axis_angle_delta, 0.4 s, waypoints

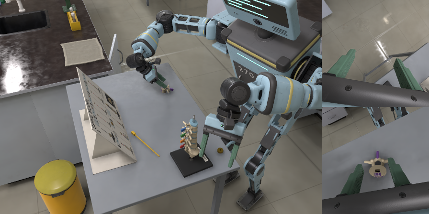R 364 -371 57, -57 34 -74, 51 86 0, 50. L 674 294 328, 45 22 -87, 45 -90 1, 78. Base. Camera 1137 655 1057, -44 -60 -67, -80 61 -2

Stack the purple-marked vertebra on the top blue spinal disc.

right position: 0.0 -0.1 -2.7; rotation: 0.03 0.07 1.00 0.5
left position: 0.0 0.0 0.0
